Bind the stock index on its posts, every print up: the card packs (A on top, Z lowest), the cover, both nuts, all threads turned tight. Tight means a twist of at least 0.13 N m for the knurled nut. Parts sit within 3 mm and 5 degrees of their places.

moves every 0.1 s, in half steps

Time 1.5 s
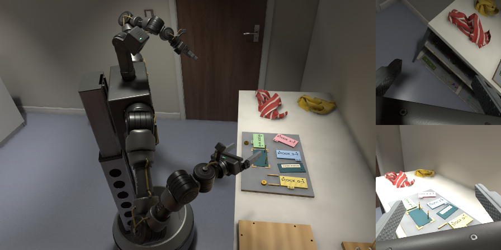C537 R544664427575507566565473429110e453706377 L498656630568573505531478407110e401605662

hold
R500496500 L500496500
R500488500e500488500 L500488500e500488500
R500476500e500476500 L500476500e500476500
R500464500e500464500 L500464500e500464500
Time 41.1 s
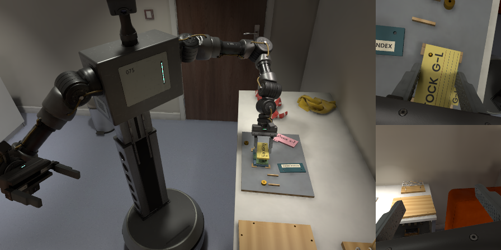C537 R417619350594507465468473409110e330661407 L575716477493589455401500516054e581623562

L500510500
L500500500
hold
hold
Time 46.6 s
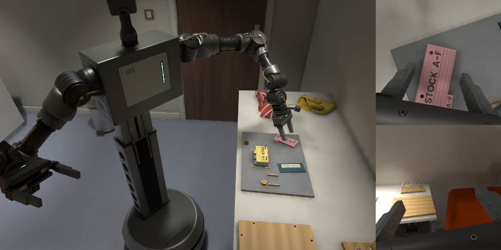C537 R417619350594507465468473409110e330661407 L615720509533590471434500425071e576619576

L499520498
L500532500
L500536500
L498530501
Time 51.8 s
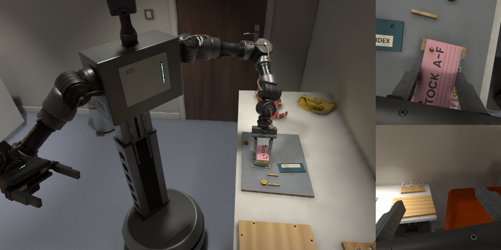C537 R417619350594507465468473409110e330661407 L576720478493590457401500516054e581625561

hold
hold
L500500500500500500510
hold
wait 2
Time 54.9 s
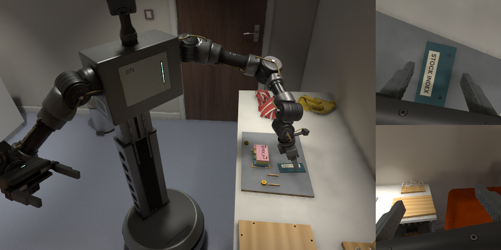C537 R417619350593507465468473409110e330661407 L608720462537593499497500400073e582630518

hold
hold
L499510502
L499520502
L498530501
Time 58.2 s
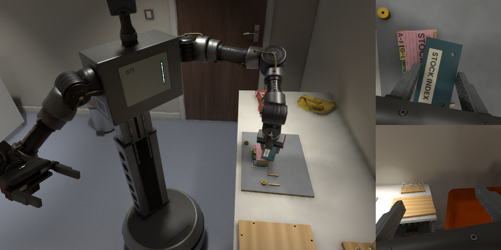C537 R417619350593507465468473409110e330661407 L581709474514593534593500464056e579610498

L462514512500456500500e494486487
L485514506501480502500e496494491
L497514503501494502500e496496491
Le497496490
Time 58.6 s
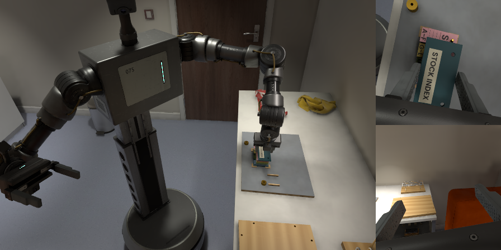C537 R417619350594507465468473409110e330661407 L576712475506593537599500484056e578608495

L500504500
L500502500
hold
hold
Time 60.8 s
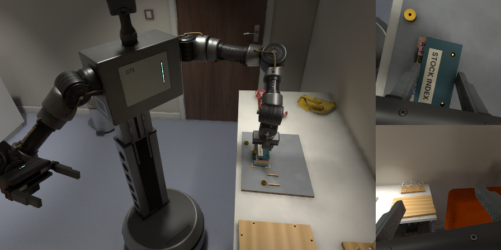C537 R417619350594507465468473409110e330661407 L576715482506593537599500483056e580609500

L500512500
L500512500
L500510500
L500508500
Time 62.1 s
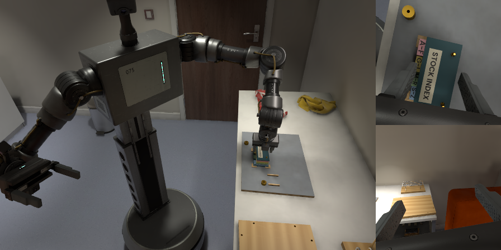C537 R417619350593507465468473409110e330661407 L576717482506593537599500483066e579611499

L499470502e503474505
Re501498502 L496450507498500501500e509456520
L487444528488500501472
L469456562476498504500
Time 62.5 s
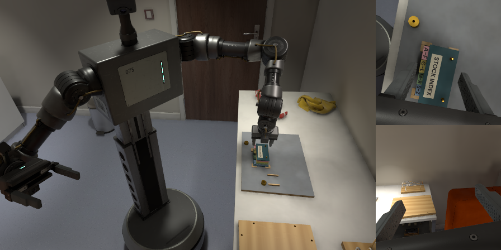C537 R417619350594507465468473409110e330660408 L574708485506595532599500483066e582604505

L455474588464498505500
L445492604458498507500
Re499500498 L446514595461500508500e502532696
L457540573470500506500e487552654
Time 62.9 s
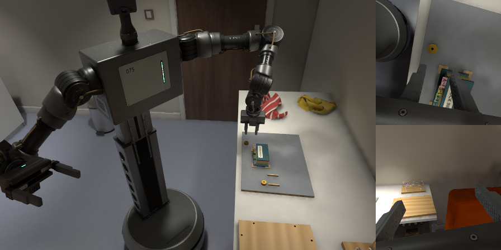C537 R417618351594507465468473409110e330660407 L565708504501600506599500484038e586604541

L474556544480500503500e481560602
L488558518e489548544
L497550505
L500534500
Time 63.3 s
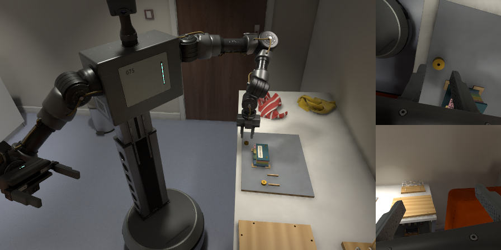C537 R417619350593507465468473409110e329661407 L562719508500600500599500484038e584614554

L500518500
hold
hold
hold
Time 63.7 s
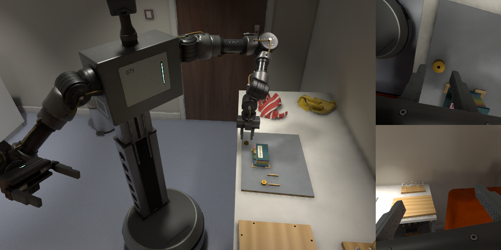C537 R417619350594507465468473409110e329661407 L562720508500600500599500484038e584615553

hold
L502510499
L502522499
L500532500
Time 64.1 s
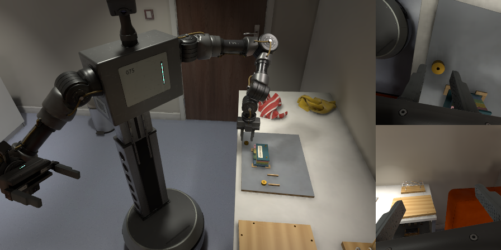C537 R417619350594507465468473409110e329661407 L562723508500600500599500484038e584616553

L500534500501498502500
L500528500
L500518500500500500500
L500508500
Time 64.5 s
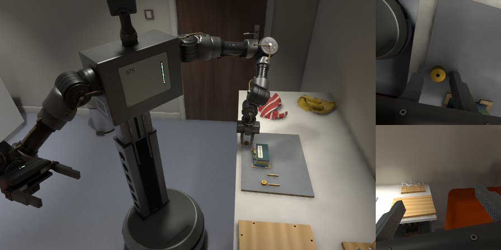C537 R417619350593507465468473409110e329661407 L563728508500600500599500485038e584620551

hold
hold
L500500500500500500473
hold
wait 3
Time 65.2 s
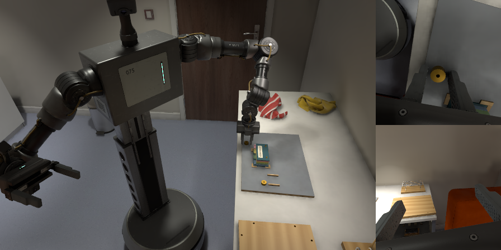C537 R417619350594507465468473409110e329661407 L562728508500600500599500485025e584620551

hold
hold
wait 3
L498492501
L500480500
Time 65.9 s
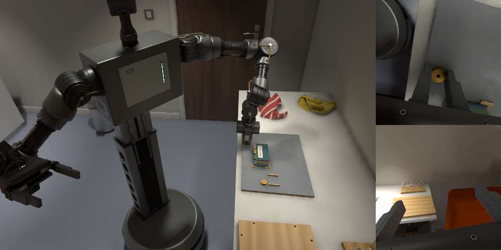C537 R417619350593507465468473409110e329661407 L562728508500600500599500485021e584620551

L500462500
L502444499500496500500
L511430489500480500500
L526426474500462500500e503458495
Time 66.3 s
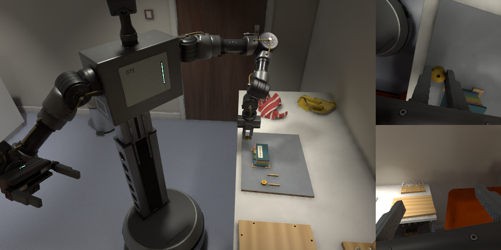C537 R417619350594507465468473409110e330661407 L563717507500600500599500490021e584614554

L543448458500438500500e506466478
L556476446500418500500e507484463
L561496442500408500500e507496457
L560502445500410500500
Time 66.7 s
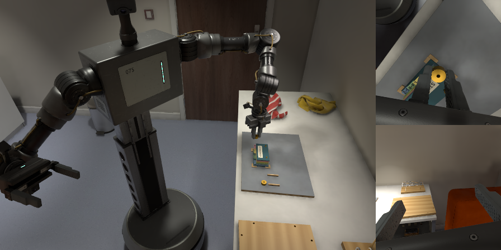C537 R417619350593507465468473409110e330660407 L573711497500600500591500540021e586610548

L553506451500422500500
L541510460500438500500
L525512477500462500500
L510512491
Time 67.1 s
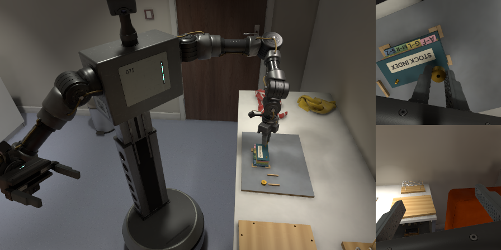C537 R417619350593507465468473409110e330661407 L582713489499600500565500576021e586612541

L501508498
L500504500499500498500
hold
hold
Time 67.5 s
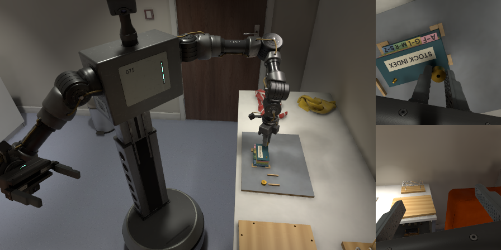C537 R417619350594507465468473409110e330661407 L582714489500600500564500577021e586612541

hold
L500502500
L500506500
L500508500
L500508500
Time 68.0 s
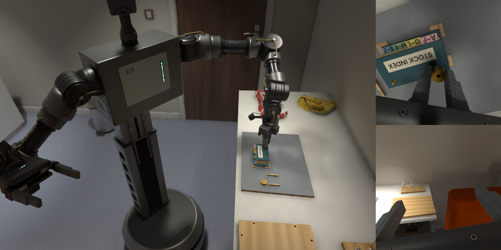C537 R417619350593507465468473409110e330661407 L582715489500600500564500577021e586613540

L500508500
L498510501
hold
L500504500
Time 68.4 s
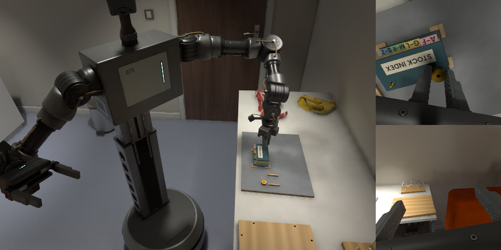C537 R417619350594507465468473409110e330661407 L582716489500600500564500577021e586614540

hold
hold
L500500500500548500500e501492496
L500500500500598500500
L500500500500624500500
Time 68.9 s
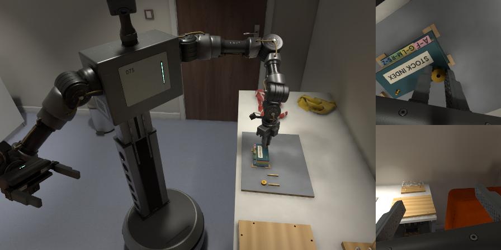C537 R417619350593507465468473409110e330661407 L582716489500600500585500553021e586613539

L500500500500626500500e501488489
L501500502500624500500
L501500502500624500500e501484489
L500500500500626500500e500496494
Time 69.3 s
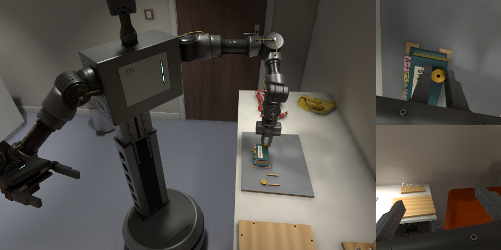C537 R417619350593507465468473409110e330661407 L582717489500600500595500470021e586610538

L502500499500628500500
L500500500500626500500
L500500500500626500500
L500500500500624500500e500502506
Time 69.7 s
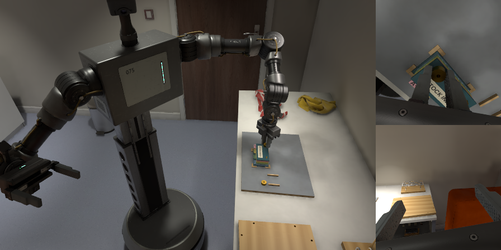C537 R417619350593507465468473409110e330661407 L582717489500600500537500407021e587610537

L500500500500624500500
L500500500500626500500
L500500500500628500500e500500500
L500500500501626502500
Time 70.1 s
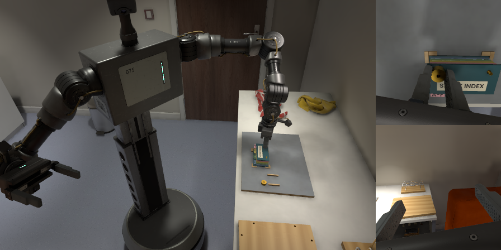C537 R417619350594507465468473409110e330661407 L582717489500600500452500412021e586610537

L500500500501626502500
L500500500500626500500e499506504
L500500500498624501500
L500500500498626501500
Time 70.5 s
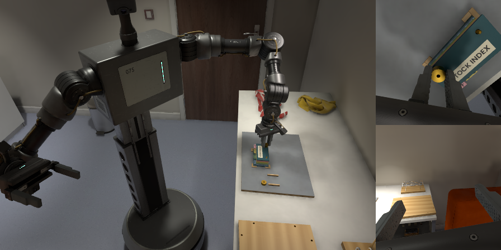C537 R417619350594507465468473409110e330660407 L582717489500600500402500480021e586611538

L500500500500628500500e500502500
L500500500500628500500
L500500500501626502500
L500500500501626502500
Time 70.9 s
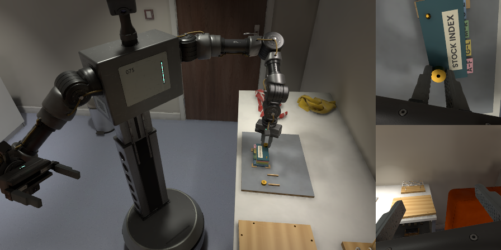C537 R417619350593507465468473409110e330661407 L582717489500600500422500562021e586610538

L500500500500620500510e501482489
L498500501500580500509
hold
hold
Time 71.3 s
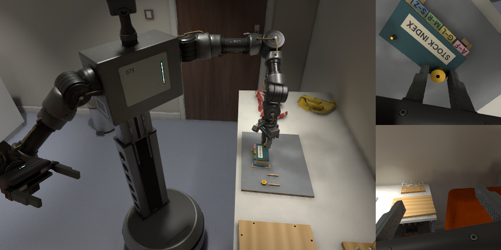C537 R417619350593507465468473409110e330661407 L582717489500600500468500595030e587608536

L500500500500492500500
L500500500500452500500
L500500500500406500500
L500500500500378500500
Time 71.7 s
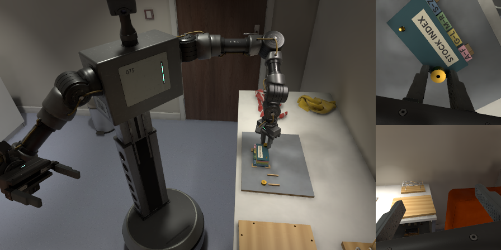C537 R417619350594507465468473409110e330661407 L582717489500600500440500580030e587609537

L501500502500374500500
L502500501500372500500
L500500500500374500500e499508504
L499500498500374500500
